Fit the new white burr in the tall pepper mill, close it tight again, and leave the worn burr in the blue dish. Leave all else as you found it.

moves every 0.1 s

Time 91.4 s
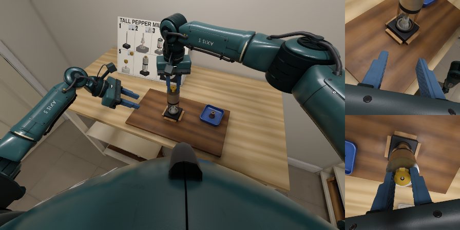C552 R501597361500600500400500503024e559541314 L466608353575564516521500402044e396588276 E504552

R500500500500555499500
R500500500500554499500
R500500500500555499500
R500500500499554499500
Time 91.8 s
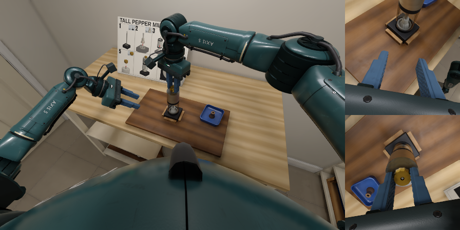C552 R500597361500600500427500569024e559541314 L466608353575564516521500402044e396588276 E504552

R501500500499555499500e500505499
R500500499499555499500
R500501499499555499500
R500500499499554499500
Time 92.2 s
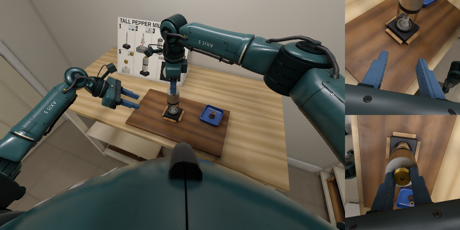C552 R501598361500600500513500599024e559543314 L466609353575564516521500402044e396588276 E504552

R500500500499554499500
R500500500499554499500
R500500500500554499500
R500500500500554499500
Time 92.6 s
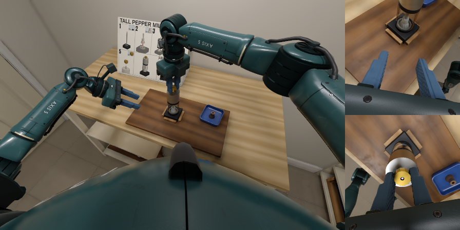C552 R501598361500600500582500558024e559543314 L466609353575564516521500402044e396588276 E504552

R500500500500554499500
R500500500500554499500
R500500500500554499500
R500500500499555499500
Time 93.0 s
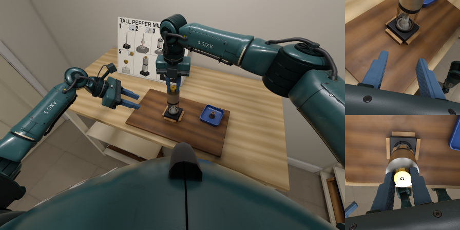C552 R500598361500600500598500479024e559544314 L466609353575564516521500402044e396588276 E504552

R501500500499555499500
R500500500500555499500
R500500500500554499500
R500500500499554499500
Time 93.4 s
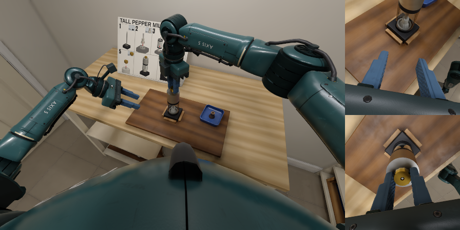C552 R500598361500600500550501413024e559545314 L466609353575564516521500402044e396588276 E504552

R501500500499555499500
R500500499499551499514
R500500499499531499511
R500500500499510499500
